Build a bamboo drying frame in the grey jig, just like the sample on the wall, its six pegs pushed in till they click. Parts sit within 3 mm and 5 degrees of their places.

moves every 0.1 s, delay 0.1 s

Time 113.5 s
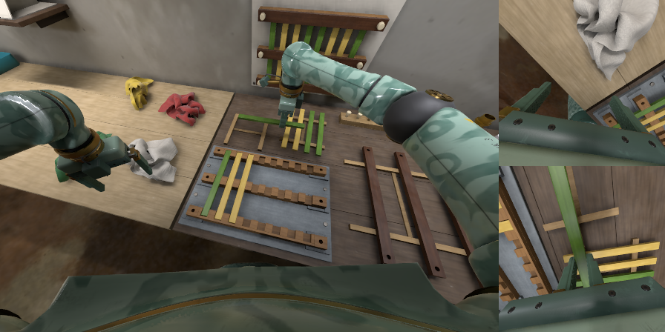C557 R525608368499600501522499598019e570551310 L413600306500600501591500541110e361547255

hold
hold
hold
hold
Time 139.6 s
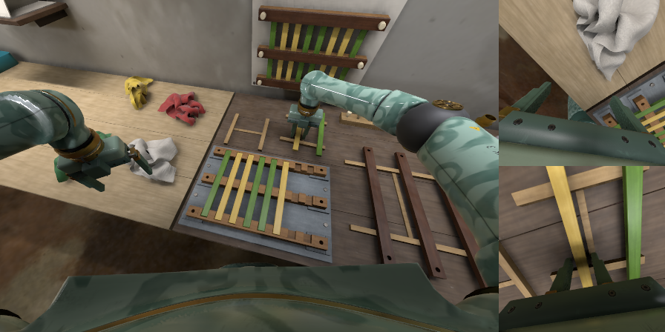C557 R544626369501600500596499471035e578554307 L413600305500600500591500541110e361547254

hold
R500499500500500500500
hold
hold
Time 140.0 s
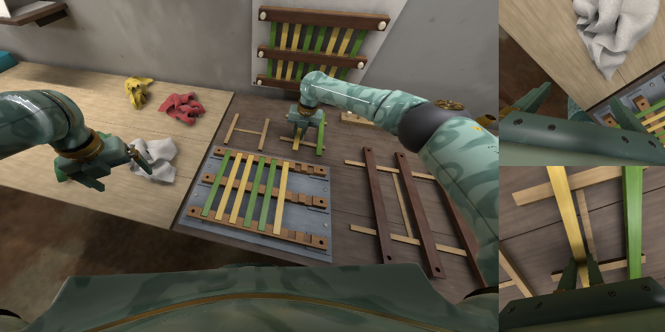C557 R544626368501600500595499470019e578554307 L413600305500600500591500541110e361547254

hold
R500491499
R500481497
R501469486
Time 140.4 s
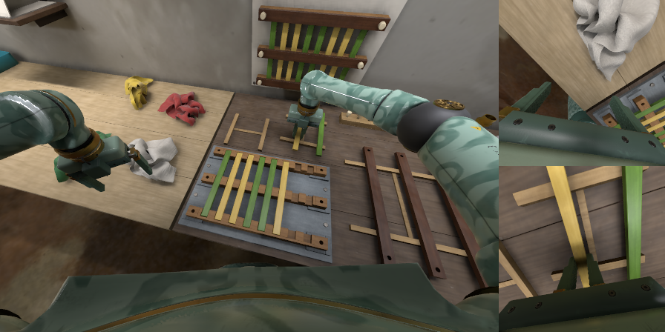C557 R544625368501600500595499470019e579553307 L413600305500600500591500541110e361547254

R501462473
R502468462
R502480458
R501490463
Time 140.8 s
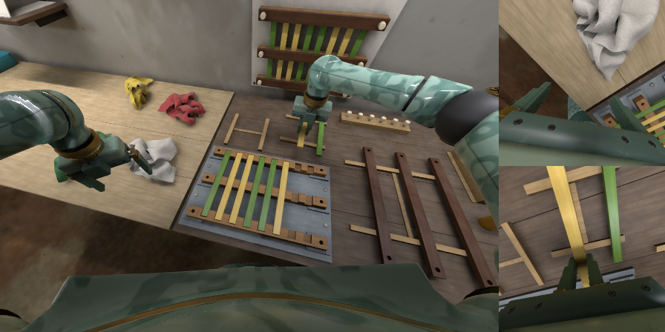C557 R544611359501600501595499470019e591545303 L413600305500600500591500541110e361547254

R501494473
R500497484
R500499492
R500500497
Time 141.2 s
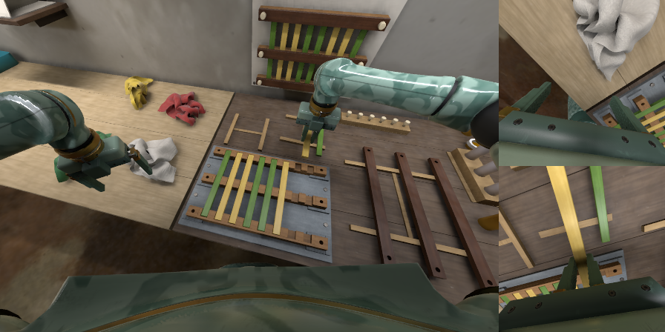C557 R545608347501600500595499470019e599543299 L413600305500600500591500541110e361547254

hold
hold
B497498500
B489491500
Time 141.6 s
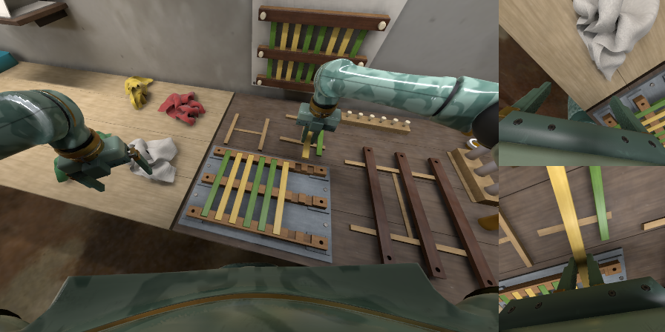C557 R545608346501600500595499470019e599543299 L413600305500600500591500541110e361547254

B479484500
B473479500
B475480500
B483487500
